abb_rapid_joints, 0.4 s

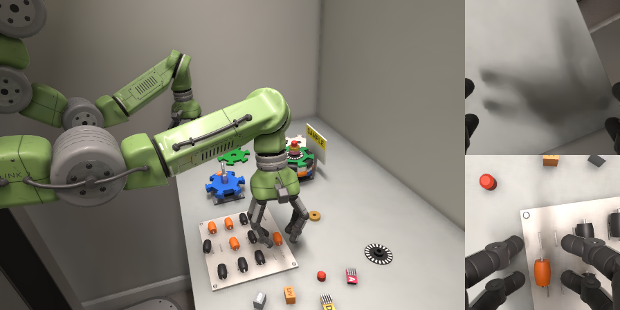R joints -7 -20 82 34 123 125 -26, 481 -208 47, -5 -24 -97, -98 21 0, 33, tips 18 -24 147, 18 25 147, -18 25 146, -18 -25 146. L joints 17 -28 62 75 126 140 74, 412 297 47, 0 -1 -100, -81 58 0, 123, tips 18 70 147, 18 -69 147, -18 -69 147, -18 69 147. Torso joints 715. Base. Camera 285 -613 513, 24 83 -51, 94 -33 -10
T_ROB_R: MoveAbsJ [-7.0,-20.1,82.1,33.7,122.7,124.5,-26.4], vmax, fine, tool0;
T_ROB_R: g_MoveTo 32.6;
T_ROB_R: Set_thumb [18.4,-24.1,146.7];
T_ROB_R: Set_index [18.4,24.5,146.7];
T_ROB_R: Set_middle [-18.4,24.9,146.4];
T_ROB_R: Set_ring [-18.4,-24.8,146.3];
T_ROB_L: MoveAbsJ [16.9,-28.1,62.2,74.9,126.2,140.2,73.7], vmax, fine, tool0;
T_ROB_L: g_MoveTo 122.5;
T_ROB_L: Set_thumb [18.4,69.5,146.7];
T_ROB_L: Set_index [18.4,-69.0,147.0];
T_ROB_L: Set_middle [-18.4,-69.4,147.1];
T_ROB_L: Set_ring [-18.4,69.1,146.6];
Set_torso [715.3];
Set_base [0.0,0.0,0.0];

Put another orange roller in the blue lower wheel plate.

T_ROB_R: MoveAbsJ [-7.2,-19.9,81.7,34.1,122.5,125.0,-26.5], vmax, fine, tool0;
T_ROB_R: g_MoveTo 32.9;
T_ROB_R: Set_thumb [18.4,-24.2,146.7];
T_ROB_R: Set_index [18.4,24.8,146.8];
T_ROB_R: Set_middle [-18.4,24.5,146.5];
T_ROB_L: g_MoveTo 122.3;
T_ROB_L: Set_thumb [18.4,69.4,146.8];
T_ROB_L: Set_index [18.4,-68.9,147.1];
T_ROB_L: Set_ring [-18.4,69.5,146.6];
Set_base [0.0,-0.1,0.0];
